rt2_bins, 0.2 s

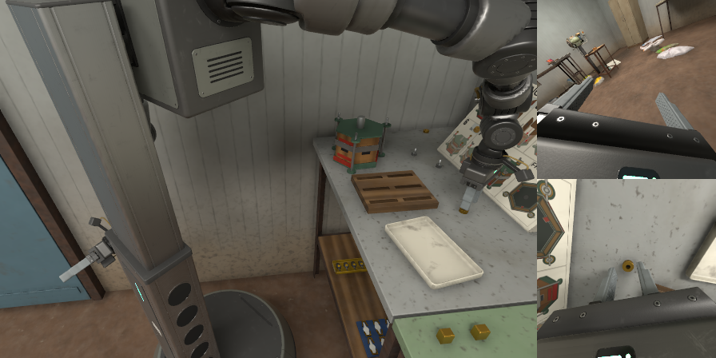R 545 -508 887, 0 0 -100, -99 13 0, 36. L -285 220 747, -99 -1 -14, 8 77 -63, 110. Base. Camera -263 -580 1422, 57 59 -57, 70 -72 -5

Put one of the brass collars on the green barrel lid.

0 128 131 124 128 128 128 173 128 128 128 128 128 128 0 128 128 128
